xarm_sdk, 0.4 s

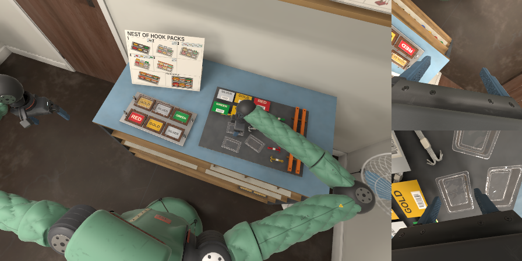R 654 -314 40, 0 0 -100, -100 5 0, 74. L 445 470 291, 0 0 -100, -34 94 0, 110. Base. Camera 214 -148 1000, 37 5 -93, 17 -99 2
right.set_servo_cartesian([654.3, -313.8, 40.5, 179.9, 0.0, -92.8])
right.set_gripper_position(574)
left.set_servo_cartesian([445.1, 469.9, 290.9, -179.9, 0.1, -160.3])
left.set_gripper_position(850)
base.move(0.0, 0.0, 0.0)

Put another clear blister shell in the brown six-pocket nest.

right.set_servo_cartesian([654.7, -314.1, 32.5, 179.9, 0.0, -93.0])
left.set_servo_cartesian([445.0, 470.0, 290.9, -179.9, 0.1, -160.3])
